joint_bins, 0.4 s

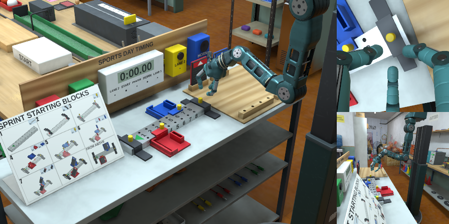R joints -1 -3 113 28 -59 137, 486 57 121, 34 5 -94, -75 -59 -30, 35, tips 0 -26 153, 22 13 152, -22 13 152. Torso joints 828. Base. Camera -809 1355 1132, 65 -54 -53, -64 -77 0

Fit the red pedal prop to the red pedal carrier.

182 99 153 148 135 97 61 128 128 128 128 128 128 128 128 128 128 128 128 128
